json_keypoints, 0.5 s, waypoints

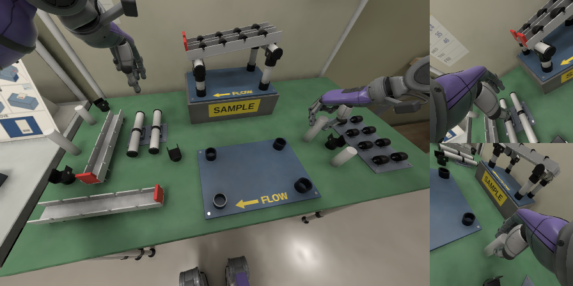R 429 -409 950, 0 0 -100, 87 50 0, 21, tips 14 26 124, 25 60 126, 6 62 125, -10 40 62. L 560 111 1081, 0 0 -100, -100 0 0, 48, tips 15 -15 124, 24 -78 125, 6 -79 125, -10 -40 66. Base. Head -11 52. Camera 169 -15 1277, 60 -12 -79, -20 -98 0
{"right": {"points": [428.8, -409.9, 1070.0, 411.1, -419.5, 950.0, 446.3, -399.3, 950.0], "thumb": [14.4, 25.8, 124.5], "index": [24.9, 60.3, 125.9], "middle": [6.1, 62.4, 125.2], "ring": [-9.8, 40.3, 62.0]}, "left": {"points": [559.7, 111.4, 1200.7, 525.9, 111.1, 1080.7, 593.8, 111.0, 1080.8], "thumb": [15.1, -15.4, 124.4], "index": [23.6, -78.1, 125.4], "middle": [6.1, -78.6, 125.3], "ring": [-9.7, -39.9, 66.2]}, "base": [0.0, 0.0, 0.000], "head": [-0.199, 0.913]}

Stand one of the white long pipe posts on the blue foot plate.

{"right": {"points": [423.0, -347.8, 1119.6, 412.8, -355.5, 999.5, 433.3, -339.3, 999.6], "thumb": [16.4, 38.4, 121.6], "index": [23.2, 53.1, 123.5], "middle": [6.0, 58.1, 123.5], "ring": [-9.7, 41.2, 57.5]}, "left": {"points": [601.2, 207.2, 1164.6, 567.2, 206.8, 1044.6, 635.4, 206.8, 1044.7], "thumb": [15.2, -15.1, 124.4], "index": [23.6, -77.9, 125.5], "middle": [6.1, -78.2, 124.8], "ring": [-9.7, -39.8, 66.2]}, "head": [-0.201, 0.913]}
